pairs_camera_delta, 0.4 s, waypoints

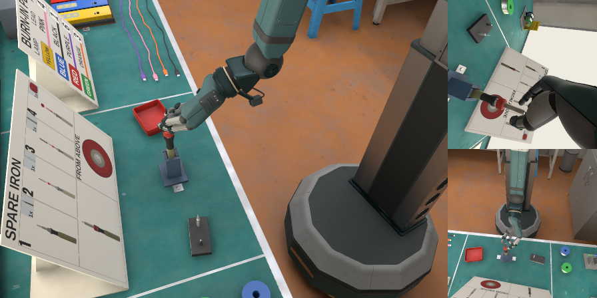R -119 -65 890, -77 10 64, -41 69 -60, 16, tips 15 25 125, 15 68 126, 6 43 75. Camera 840, 2 -65 -76

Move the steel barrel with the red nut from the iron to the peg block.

position x=+0 y=+0 z=+0 rotation rx=+0.0 ry=+0.0 rz=+0.1 grip=-10 thumb thumb_x=+0 thumb_y=+8 thumb_z=-2 index index_x=+1 index_y=-7 index_z=-2 middle middle_x=+0 middle_y=+0 middle_z=-3
